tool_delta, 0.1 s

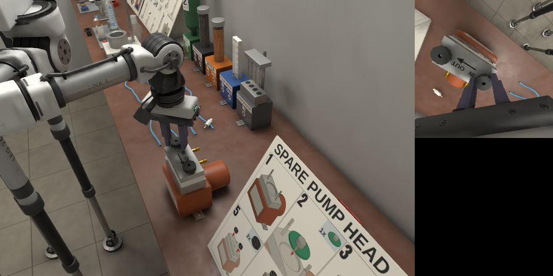R -100 514 581, 0 100 1, -95 0 32, 28. Base. Camera 662, -4 66 75, 100 5 0

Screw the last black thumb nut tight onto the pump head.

R501500501499501560492 B500500500
